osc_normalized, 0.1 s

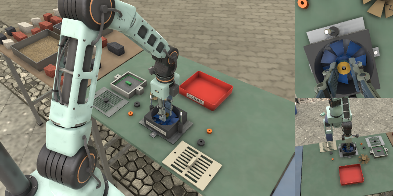R 465 52 61, 0 1 -100, 100 1 0, 25. Base. Camera -88 -404 812, 52 52 -68, 67 -74 -6

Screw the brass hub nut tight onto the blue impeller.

[0.000, 0.000, 0.000, -0.006, 0.003, -0.338, 0.75, 0.000, 0.000, 0.000]
